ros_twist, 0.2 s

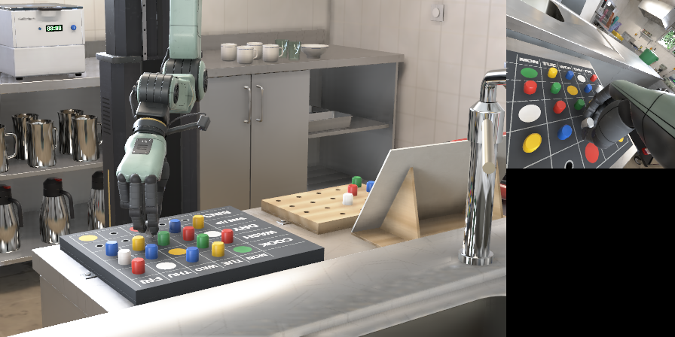R 502 -331 30, 2 -1 -100, 70 -71 2, 17, tips 19 36 148, 31 73 150, 8 73 149, -13 51 68. Camera 1855 -1032 511, -80 55 -24, 57 82 1

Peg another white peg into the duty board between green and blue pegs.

twist: {linear: {x: 0.001, y: 0.009, z: 0.080}, angular: {x: 0.00, y: 0.00, z: 0.00}}
gripper: {position: 0.033}
thumb: {thumb_x: 0.000, thumb_y: -0.025, thumb_z: 0.000}
index: {index_x: -0.005, index_y: 0.036, index_z: -0.005}
middle: {middle_x: 0.000, middle_y: 0.032, middle_z: 0.000}
ring: {ring_x: 0.000, ring_y: -0.007, ring_z: 0.035}
